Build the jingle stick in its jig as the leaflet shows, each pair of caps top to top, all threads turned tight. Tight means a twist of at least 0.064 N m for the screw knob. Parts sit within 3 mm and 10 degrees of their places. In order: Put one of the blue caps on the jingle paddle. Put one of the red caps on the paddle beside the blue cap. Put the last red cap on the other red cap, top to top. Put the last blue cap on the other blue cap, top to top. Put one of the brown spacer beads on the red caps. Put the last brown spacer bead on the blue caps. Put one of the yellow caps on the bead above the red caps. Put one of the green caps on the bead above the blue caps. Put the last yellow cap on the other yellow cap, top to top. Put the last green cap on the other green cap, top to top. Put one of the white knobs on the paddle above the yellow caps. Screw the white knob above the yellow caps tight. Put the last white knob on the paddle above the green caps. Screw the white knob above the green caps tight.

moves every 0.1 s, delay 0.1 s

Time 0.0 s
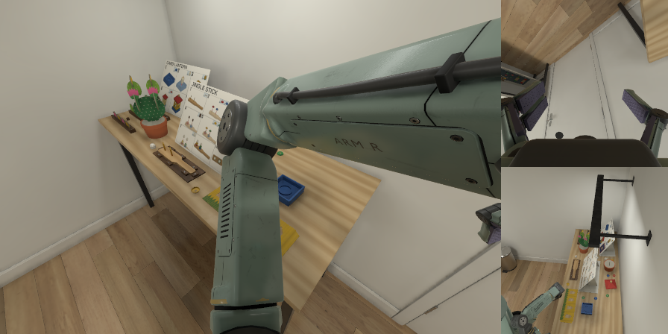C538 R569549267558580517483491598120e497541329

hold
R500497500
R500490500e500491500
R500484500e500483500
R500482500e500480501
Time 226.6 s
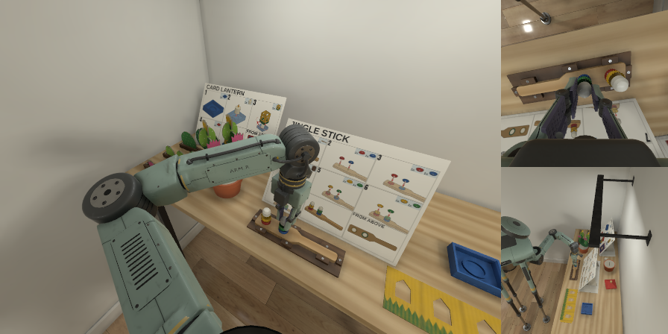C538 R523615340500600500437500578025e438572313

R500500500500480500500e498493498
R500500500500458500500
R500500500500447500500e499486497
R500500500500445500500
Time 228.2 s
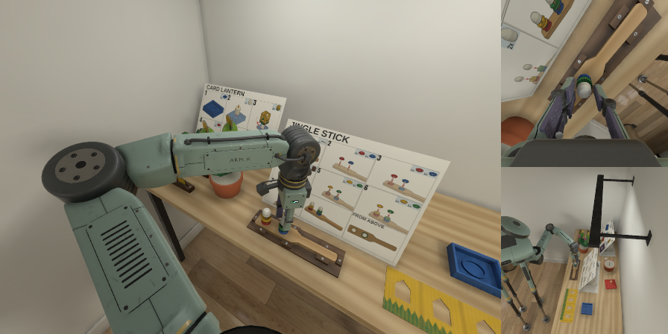C538 R523615339500600500518500402032e439549307

R501500500500445499500e500506502
R500499500499445500500
R500500500499447500500e501497500
R500500501500446500500e500502501
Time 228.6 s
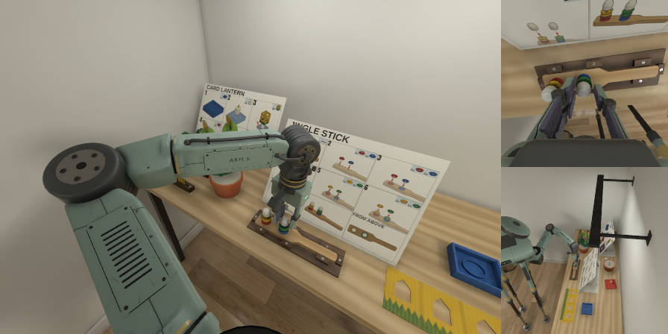C538 R523615339500600500588500452032e439550307

R500500500500446500500
R500500500500445500500e500500500
R500500500500446500500e500500500
R500500500500445500500e500498499
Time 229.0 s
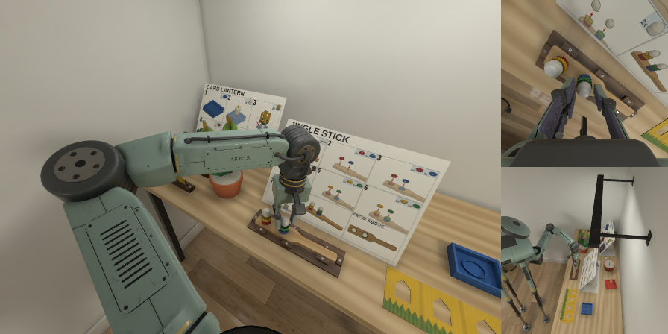C538 R523615339500600500596500528032e438550307

R500500500500445500500e500503501
R500500500500449500483
R500500500500468500500
R500500500500488500500
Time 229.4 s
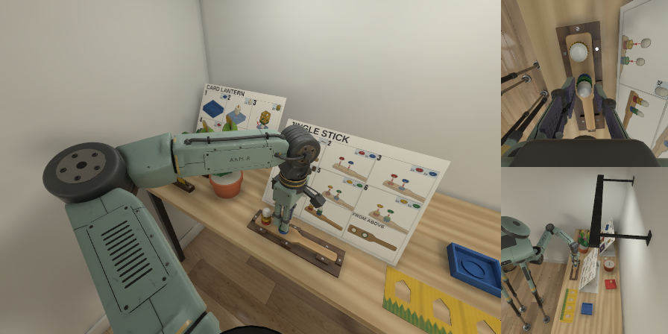C538 R523615339500600500552500586030e439549307

R500500500
hold
hold
hold
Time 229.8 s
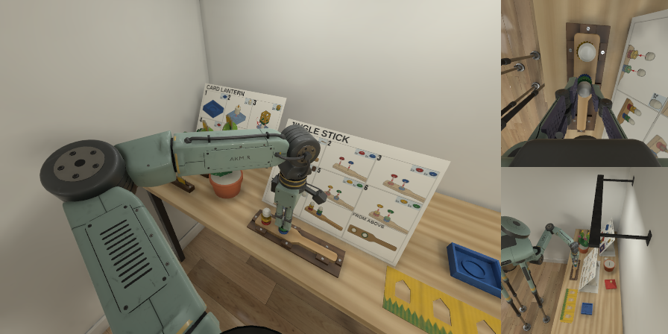C538 R523615339500600500548500588023e439549307

R500500500500500500490
hold
hold
R500500500500522500500
R500500500500543500500
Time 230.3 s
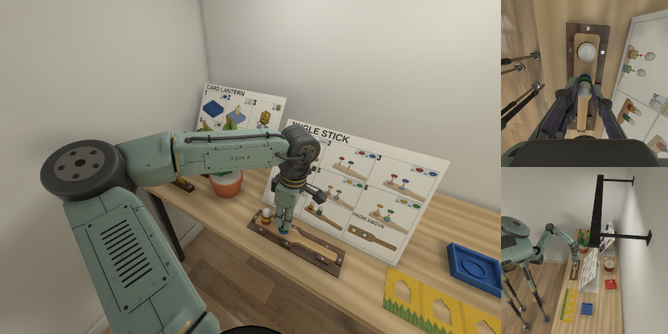C538 R523615339500600500548500588023e439549307

R500500500500553500500e497518505
R500500500500553500500
R500500500500553500500e498516504
R500500500500554500500
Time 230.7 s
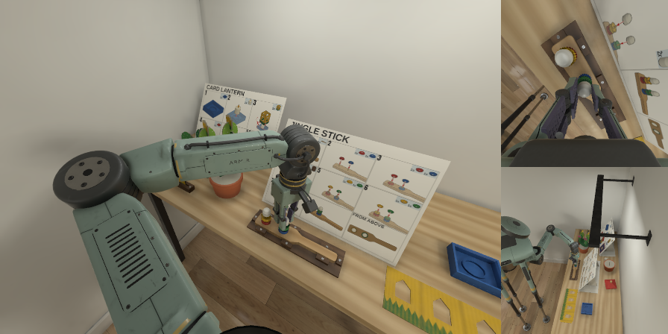C538 R523615339500600500593500538023e438556309

R500500500500553500500e500514504
R501500500500554500500
R500500499500553500500
R500500499500554500500e499515503
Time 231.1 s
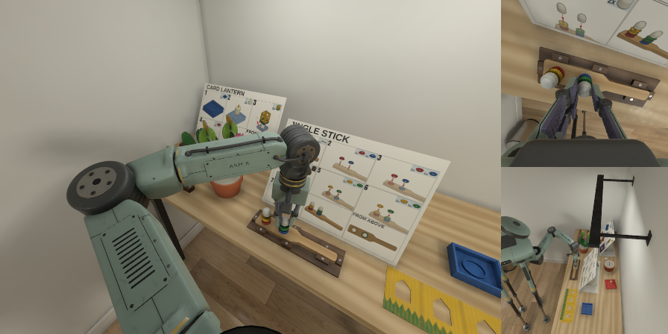C538 R523615339500600500592500462023e438563311

R500500500500554500500
R500500500500552500500e501513503
R500500500500553500500e499498499
R500500500500553500500e499492498
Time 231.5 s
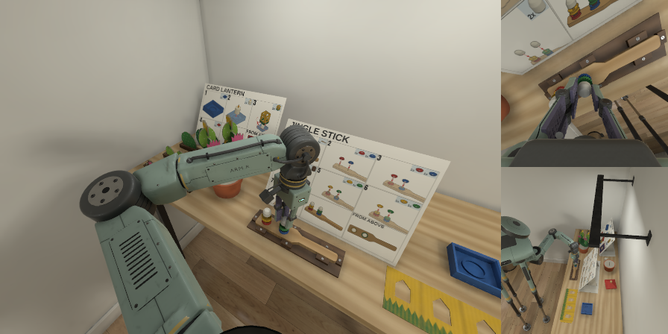C538 R523615339500600500538500408023e438569313

R499500500500553500500
R499500500500553500500e501505501
R500500500500553500500e499493498
R500500500500553500500
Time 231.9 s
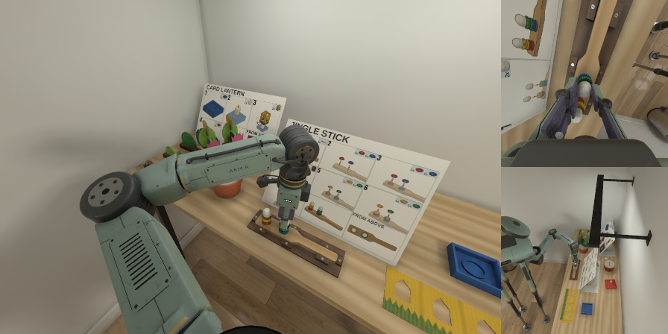C538 R523615339500600500463500407023e438569312

R500500500500547500500e500505501
R500500500500544500500e500505501
R499500500500539500500e500492498
R499500500500535500500e500492498
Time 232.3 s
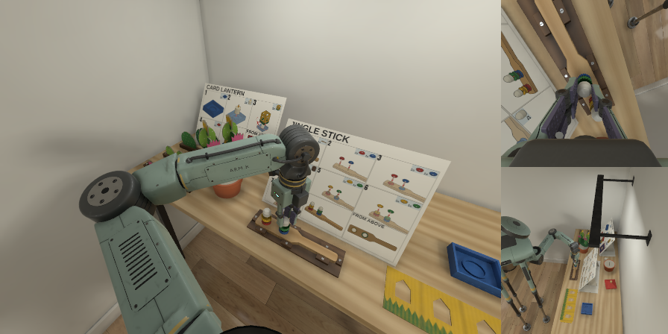C538 R523615339500600500408500461023e438568312

R499500500500532500500
R500500500500531500500e502505502
R500500500500529500500
R500500500500527500500
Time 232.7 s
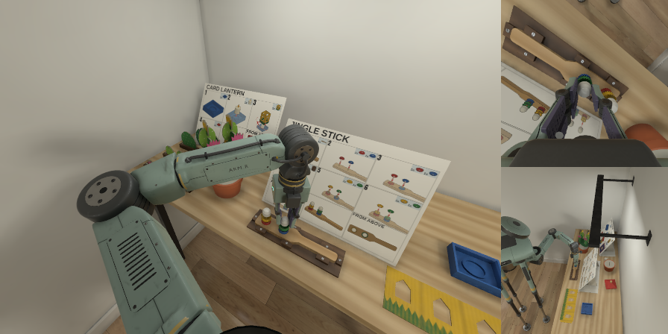C538 R523615340500600500400500501023e438568312

R500500500500525500500e500499500
R500500500500523500500e499487497
R500500500500520500500e499487497
R500500500500517500500
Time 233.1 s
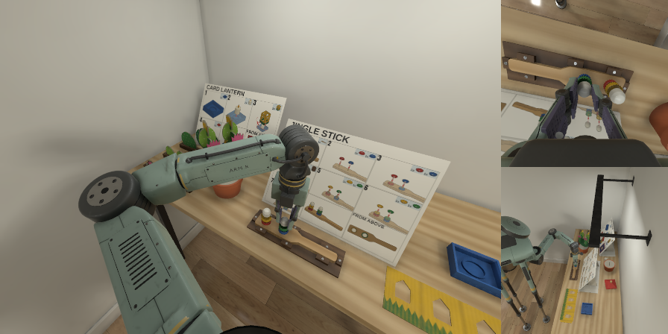C538 R523615340500600500407500537023e438568312

R500500500500511500500
R500500499500505500500
R500500499500503500500
R500500500500503500500
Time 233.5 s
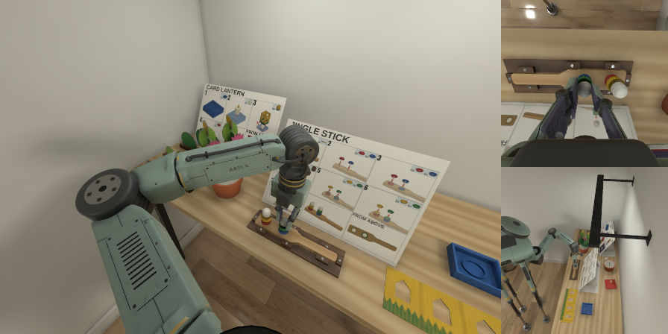C538 R523615340500600500415500552023e438567312

hold
R500500500500502500500
hold
hold
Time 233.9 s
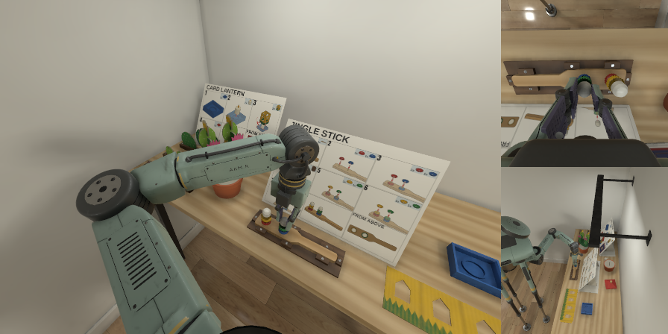C538 R523615340500600500416500555023e438568312

R500500500500501500513
hold
hold
hold
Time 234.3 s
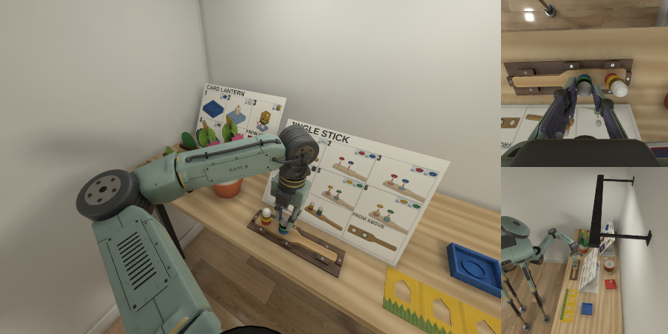C538 R523615340500600500417500556034e438568312

R500499500500500500536
R500492500501500500500
R500483500504500499500
R500472500506500498500e497483493
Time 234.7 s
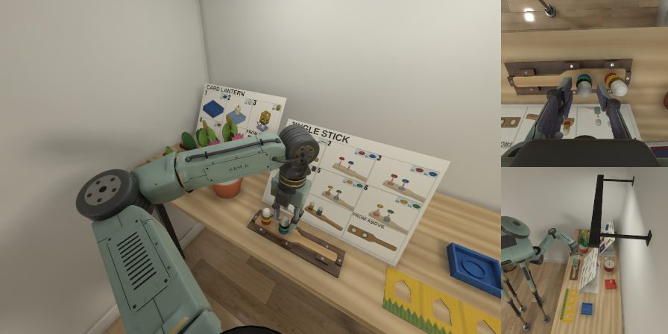C538 R523614340500600501417500556047e438567312

R500462501508500498500
R500457501508500498500
R500458501508500498500
R500463501509499498500e498482492
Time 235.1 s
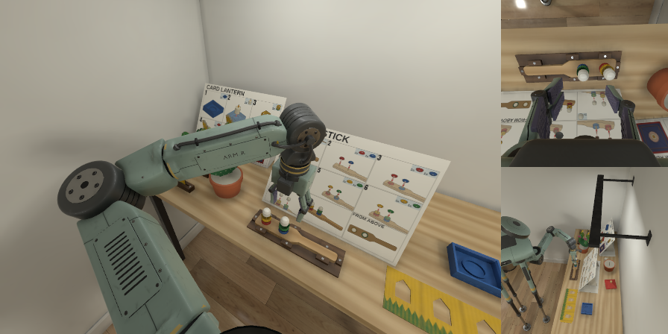C538 R523599340503599511417496556072e436560309

R500471501509499498500e496485491
R500481500507500498500e497491493
R500489500504501498500
R500494501502500499500
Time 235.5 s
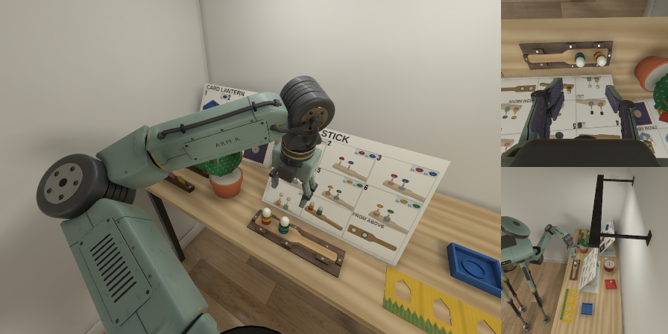C538 R523586340506597523417492555072e435554306

hold
hold
hold
hold
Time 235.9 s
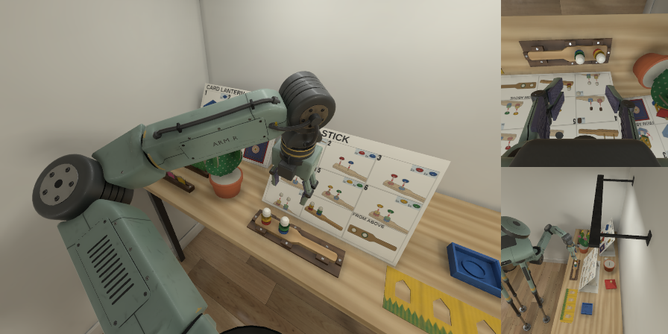C538 R523585340507597525416492554072e435553305

hold
hold
hold
hold
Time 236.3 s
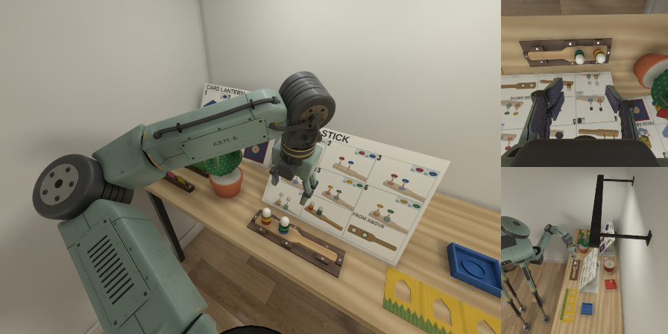C538 R523585340507597525416492554072e435553305

hold
hold
hold
hold
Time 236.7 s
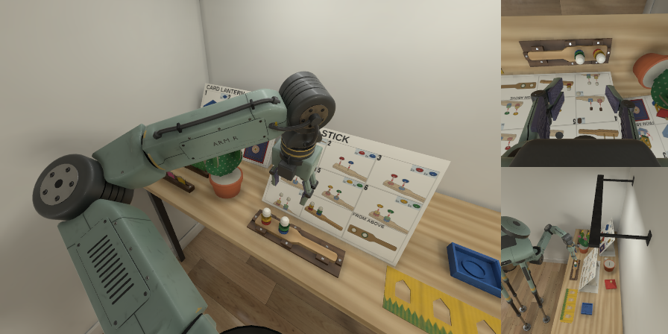C538 R523585340507597525416492554072e435553305

done
